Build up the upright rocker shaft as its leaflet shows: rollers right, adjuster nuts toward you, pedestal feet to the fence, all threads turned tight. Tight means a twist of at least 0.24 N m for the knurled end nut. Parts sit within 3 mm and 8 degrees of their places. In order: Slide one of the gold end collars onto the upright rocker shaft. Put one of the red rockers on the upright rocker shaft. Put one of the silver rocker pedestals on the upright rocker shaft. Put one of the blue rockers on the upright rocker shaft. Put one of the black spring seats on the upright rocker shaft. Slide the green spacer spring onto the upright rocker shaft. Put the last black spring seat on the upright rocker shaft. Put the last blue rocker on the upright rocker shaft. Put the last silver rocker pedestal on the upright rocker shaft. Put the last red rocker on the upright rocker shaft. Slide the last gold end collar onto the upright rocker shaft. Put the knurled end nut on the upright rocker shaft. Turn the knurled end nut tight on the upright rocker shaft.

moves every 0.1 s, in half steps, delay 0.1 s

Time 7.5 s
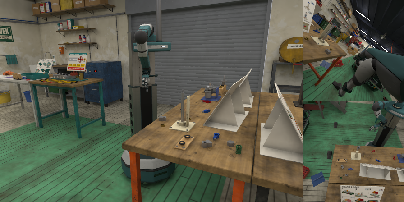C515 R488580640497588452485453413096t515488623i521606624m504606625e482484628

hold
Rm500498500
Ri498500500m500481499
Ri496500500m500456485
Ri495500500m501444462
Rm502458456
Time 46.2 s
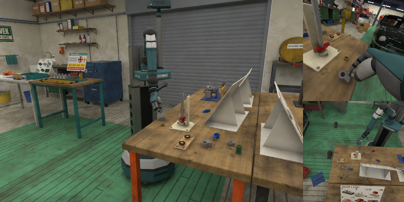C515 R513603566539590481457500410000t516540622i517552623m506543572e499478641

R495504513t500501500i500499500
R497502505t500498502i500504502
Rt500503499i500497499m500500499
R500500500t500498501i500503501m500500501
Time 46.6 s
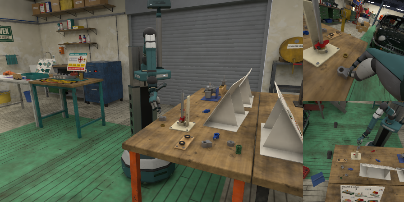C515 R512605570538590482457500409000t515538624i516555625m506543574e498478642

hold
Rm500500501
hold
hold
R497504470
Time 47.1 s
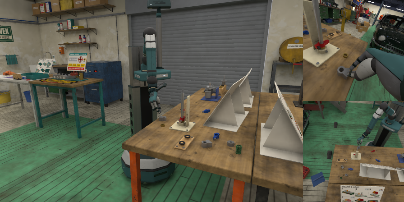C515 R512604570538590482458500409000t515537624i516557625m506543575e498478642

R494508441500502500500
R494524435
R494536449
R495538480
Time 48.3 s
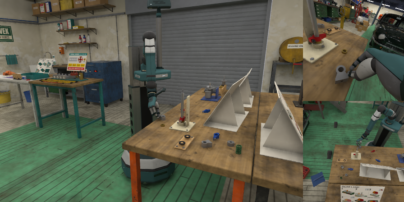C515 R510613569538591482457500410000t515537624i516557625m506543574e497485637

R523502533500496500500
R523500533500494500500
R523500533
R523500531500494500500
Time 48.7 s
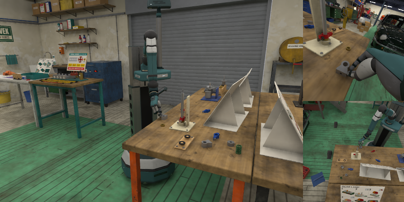C515 R514613576539591483460500408000t515537624i516557625m506543574e500483638

R526500527502494500500
R532500520500492500500
R538500514500492500500
R542500506500492500500
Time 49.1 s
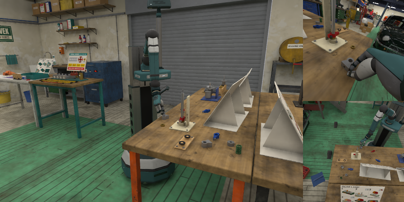C515 R519613581539591485464500407000t515537624i516557625m506543574e503481640

R544500499500492500500
R541500494500492500500
R540500487500492500500
R536500480500494500500
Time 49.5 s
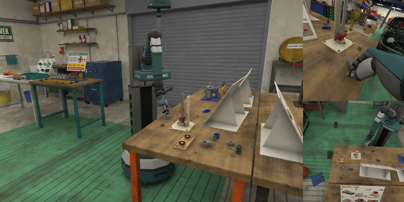C515 R527613581540591487469500405000t515537624i516557625m506543574e507482640

R531500477500496500500
R521498481500498500500
R513498489500498500500
R506500493
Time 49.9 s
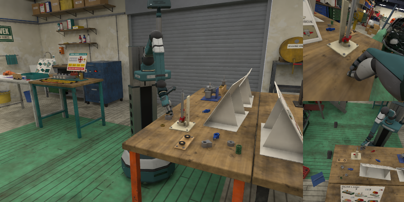C515 R533613577541591489473500404000t515537624i516557625m506543574e510483640

hold
R500500500
Ri499500500
R500496502t500494500i499506500
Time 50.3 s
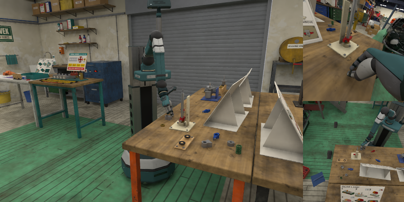C515 R534613576541591489473500404000t515537624i516557625m506543574e510484640

R501474504t500482500i499518500
R496450507t500482500i499518500
R468452496502500507500
R437470480503502511500
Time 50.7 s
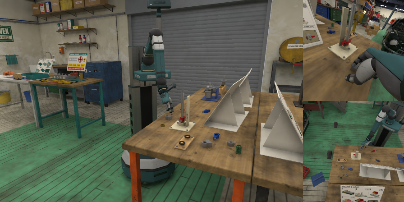C515 R533608577541591488473500404019t515523625i515571626m506543574e509479642

R432486475503504511500
R447494483504502509500t500499500
R466498489
R479498493
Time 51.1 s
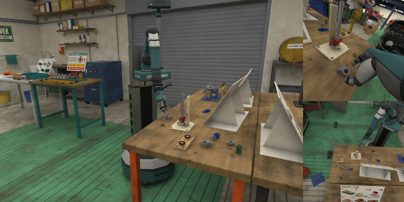C515 R522604574534593490472500404027t515518624i515576625m506543574e503476644

hold
R496500499500500500500
hold
hold
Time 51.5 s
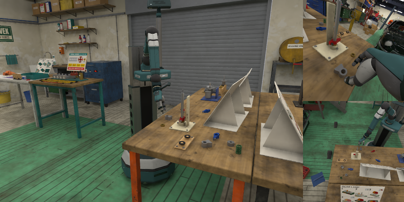C515 R519604573533594490471500404027t515517624i515576625m506543574e502476643

R498500500
hold
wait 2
R504506499498506493500
R506512500495512488500
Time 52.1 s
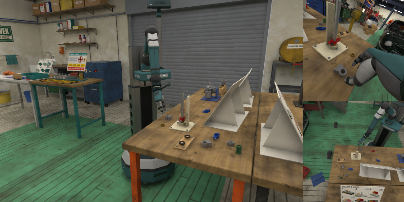C515 R519604573533594490471500404027t515517624i515576625m506543574e502476643

R509516498494516484500
R509518498492516482500
R511520497492516482500
R511524497492514482500
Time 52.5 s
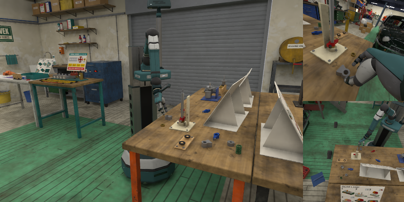C515 R521607572542589482461500408027t515517624i515576625m506543574e503479641

R511530497495508488500
R509534498498504493500
R507528498
R502518499
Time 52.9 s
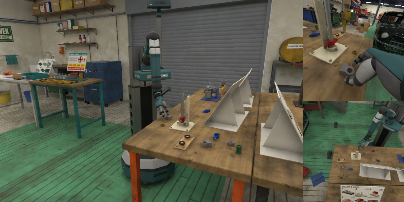C515 R523613571548585477456500410027t515517624i515576625m506543574e504485637

hold
R500500500
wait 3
Rt500505500i500495500
R502500500
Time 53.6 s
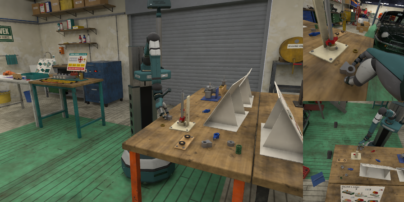C515 R524614571548585477456500410027t515517624i515576625m506543574e505488636

Rt500505500i500495500
Rt500504500i500495500
Rt500504500i500495500
Rt500504500i500494500
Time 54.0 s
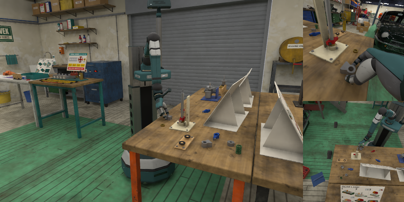C515 R524614571548585477456500410019t515523624i515571626m506543574e505488636

Rt500504500i500494500
Rt500504500i500499500
Rt500507499i501492498m500500499
Rt501514496i502485495m500500497
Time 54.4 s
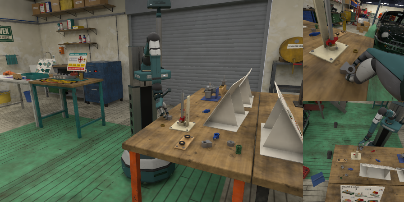C515 R524614571548585477456500410015t515525625i515567626m506543574e505488636

Rt501520493i503478492
Ri503480493m500500497
Rt502521493i504479493m500500497
Rt502521494m500500497
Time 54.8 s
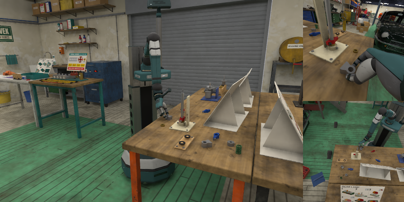C515 R524614571548585477456500410013t515527624i515565625m506544571e505488636

Rm500500497
hold
R500494500m500500497
R500474500
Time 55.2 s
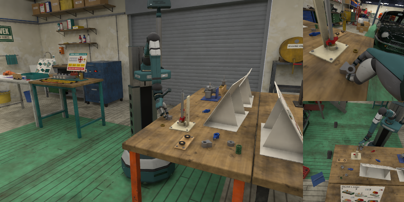C515 R524614571548585477456500410012t515527624i517565625m506544568e505488636

R500448498m500500497
R501420494
R505402487m500501498
R509392473500498500500
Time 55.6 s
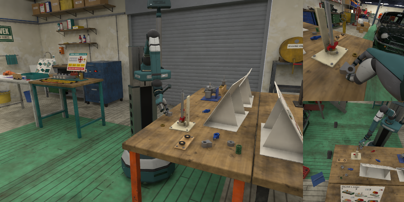C515 R524605570548585477456500410013t515527624i517565625m506544565e504480641

R514396462
R518400451
R520402443500498500500
R521406439
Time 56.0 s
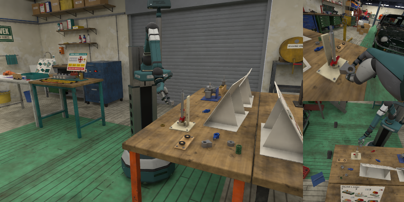C515 R526584563548585477456500410013t515527624i517565625m506545564e503468651

R521408439500498500500
R524410438500498500500
R523414440500498500500t503521494i502480493m500500499
R518428451500498500500
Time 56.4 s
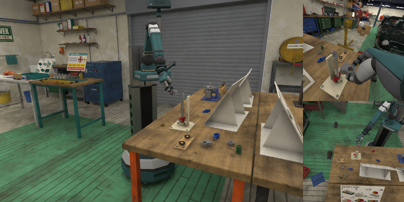C515 R530567552548585478458500409013t515527624i517565625m506545564e503464655

R513448466
R507468479
R505484489
R501494494
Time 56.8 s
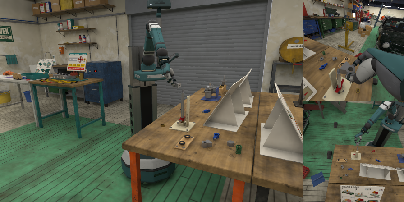C515 R534553543548585479459501409013t516527624i516565625m506545563e503464655

hold
hold
hold
hold
R520500493500496500500
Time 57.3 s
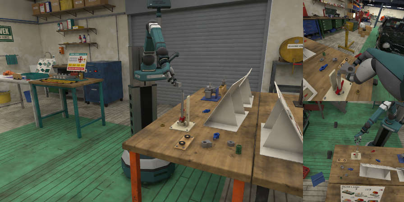C515 R534553542548585478459500409013t516527624i516565625m506545563e504464655

R541502484500494500500
R551506478500492500500
R546510481500494500500
R530516489498496500500
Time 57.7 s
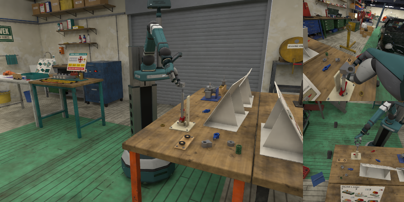C515 R540553539549585480462500408013t516527624i516565625m506545563e506467652

R511524497
R502528500
R500530500500500500500
R502530500
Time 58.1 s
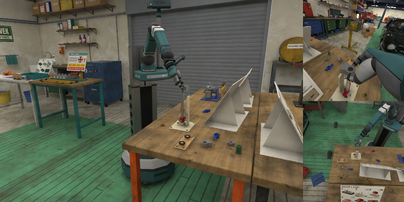C515 R544558538549585481463500407013t516527624i516565625m506545563e508470650

R500530500
R500530502
R500528502
R500532500
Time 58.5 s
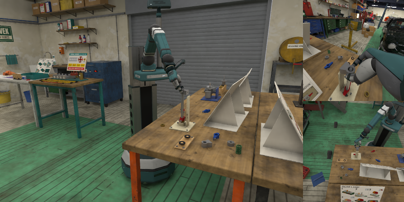C515 R544564538549585481464500407013t516527624i516565625m506545563e508472647

R500538500
R500552500
R500566500
R500576500
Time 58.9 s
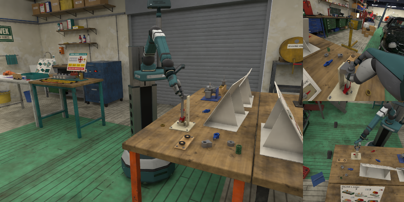C515 R544572538549585481464500407013t516527624i516565625m506545563e509476644

R500578500
R500576500
R500574500
R500566502
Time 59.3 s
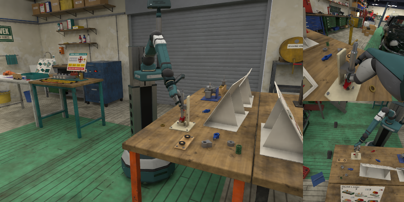C515 R544588538549585481464500407013t516527624i516565625m506545563e511485639

R500552502
R500534500
R500520500
hold
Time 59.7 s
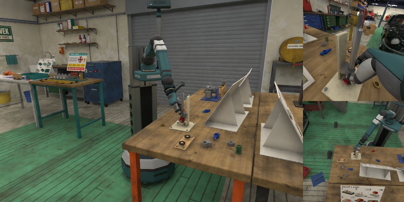C515 R544599538549585481464500407013t516527624i516565625m506545563e511492635

hold
hold
R500502500t501511497i501489497
Rt500499500i500499500
Rt500498500i500502500
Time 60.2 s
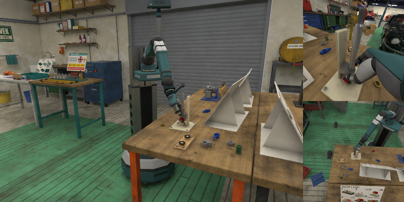C515 R544600538549585481464500407013t516527624i515565625m506545563e512493635

Rt500496500i500504500
Rt500493500i500508500m500499503
R496496501t500493500i500508500m500499506
R480476507500502500500t499496500i500505500
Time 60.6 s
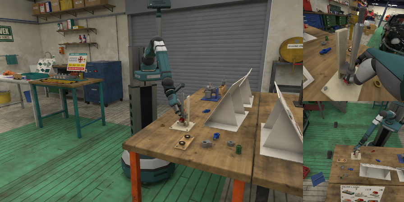C515 R544600538549585481464500407020t516523624i515570625m506544563e512493635

R463458516500506500500m500500506
R456450518500506500500m500500506
R461458515500506500500
R475472510
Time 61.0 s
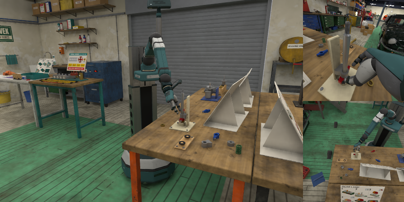C515 R539594540549585479461500408026t515518624i515575625m506543570e509486638

R484486504502502500500m500500501
R493494502
hold
hold
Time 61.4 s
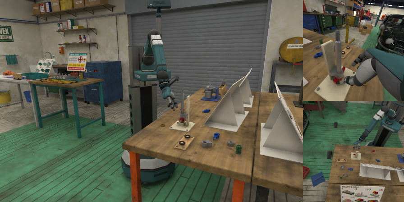C515 R534589542548585479459500409026t515518624i515575625m506543574e507482640

hold
B500500498
B500500491
B500500481
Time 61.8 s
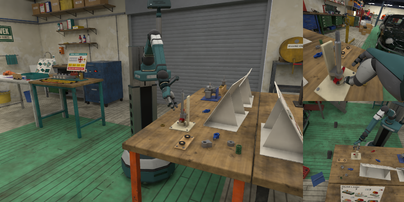C515 R534589542548585479459500409026t515518624i515575625m506543574e507482640

B500500470
R496500499 B500500461
B500500452
B500500443
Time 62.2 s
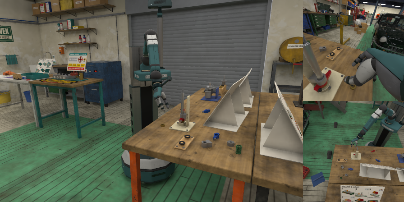C515 R517589538546585474451500413026t515518624i515575625m506543574e500482639

B500500435
R498500500 B500500429
B500500424
B500500420
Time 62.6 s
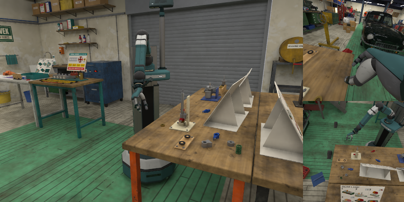C515 R481589536540585466435500424026t515518624i515575625m506543574e484482637

B500500417
B500500414
R498500501 B500500413
B500500414
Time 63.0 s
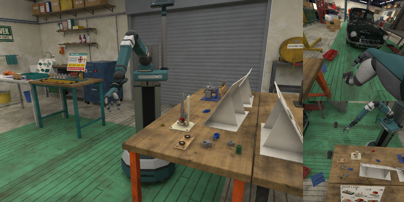C515 R437589542531585458419500441026t515518624i515575625m506543574e464482640

B500500417
B500500421
B500500425
R500500500 B500500431
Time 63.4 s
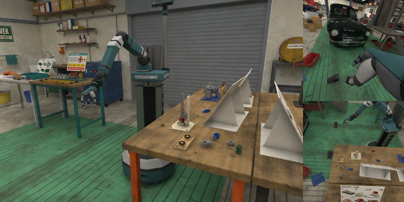C515 R395589559520585451408500462026t515518624i515575625m506543574e445482648

B500500437
B500500445
R500500500 B500500454
R502500499 B500500463
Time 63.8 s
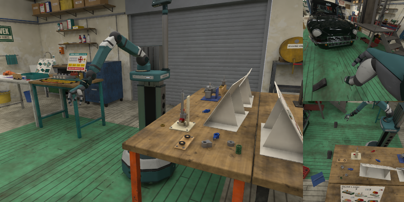C515 R371589575513585449403500477026t515518624i515575625m506543574e432482657

B500500473
B500500484
R500498498
B504500500
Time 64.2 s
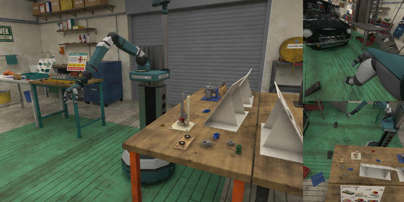C515 R359589585508585448401500485026t515518624i515575625m506543574e426482661

R500500500 B510500503
B517500505
B524500508
R500500500 B531500510
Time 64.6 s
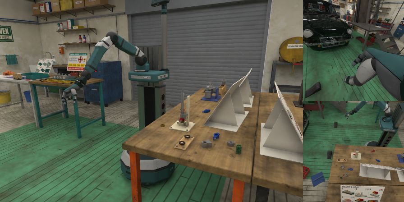C515 R358589580509585448401500484026t515518624i515575625m506543574e425482658

B537500511
B542501513
B549501515
B554501515
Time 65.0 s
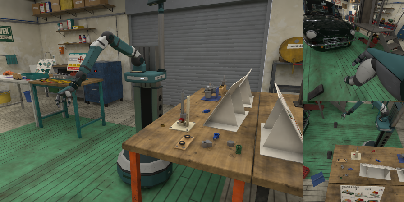C515 R355589565510585448402500481026t515518624i515575625m506543574e419482644

B559501515
B563501518
B568501519
B571501520
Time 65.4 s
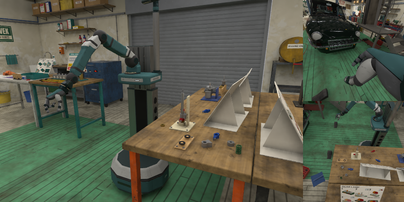C515 R350589535513585449403500476026t515518624i515575625m506543574e411482621

R500500498 B573501521
B575502522
B577502523
B578502522
